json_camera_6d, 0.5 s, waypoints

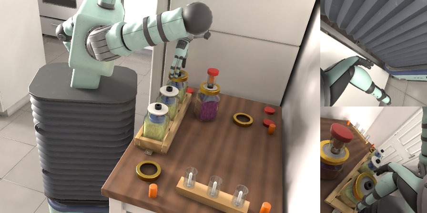R 73 -136 1211, -8 83 55, -39 48 -78, 81, tips 13 -10 103, 18 90 104, 3 90 105. L -284 7 1788, -8 83 55, -68 -44 58, 81, tips 13 10 103, 18 -89 104, 3 -89 105. Base. Camera 1521, 8 -83 -55
{"right": {"position": [0.073, -0.136, 1.211], "rotation": [0.916, 0.276, -0.290, -0.393, 0.482, -0.783], "gripper": 0.081, "thumb": [0.013, -0.010, 0.103], "index": [0.018, 0.090, 0.104], "middle": [0.003, 0.090, 0.105]}, "left": {"position": [-0.284, 0.007, 1.788], "rotation": [-0.727, 0.327, -0.603, -0.682, -0.444, 0.581], "gripper": 0.081, "thumb": [0.013, 0.010, 0.103], "index": [0.018, -0.089, 0.104], "middle": [0.003, -0.089, 0.105]}, "base": [0.000, 0.000, 0.000]}

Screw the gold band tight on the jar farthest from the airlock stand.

{"right": {"position": [0.071, -0.125, 1.219], "rotation": [0.900, -0.178, 0.397, 0.428, 0.524, -0.736], "gripper": 0.081, "thumb": [0.013, -0.010, 0.103], "index": [0.018, 0.090, 0.104], "middle": [0.003, 0.090, 0.105]}, "left": {"position": [-0.284, 0.007, 1.788], "rotation": [-0.727, 0.328, -0.603, -0.682, -0.445, 0.581], "gripper": 0.081, "thumb": [0.013, 0.010, 0.103], "index": [0.018, -0.089, 0.104], "middle": [0.003, -0.089, 0.105]}, "base": [0.000, 0.000, 0.000]}
